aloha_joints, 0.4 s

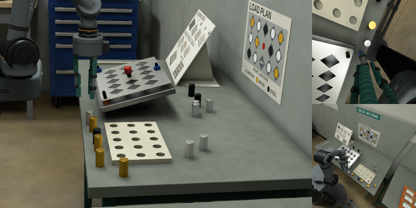R joints 75 -93 2 136 -13 50 32, 314 -85 914, -1 -1 -100, -45 -89 1, 41. Torso joints 697. Base. Camera 224 -1792 1483, 18 93 -33, 98 -18 5
[1.308, -1.615, 0.043, 2.368, -0.230, 0.869, 0.550, 0.32, 0.697, 0.000, 0.000, 0.000]

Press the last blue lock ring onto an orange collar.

[1.310, -1.624, 0.084, 2.403, -0.216, 0.779, 0.592, 0.32, 0.697, 0.000, 0.000, 0.000]
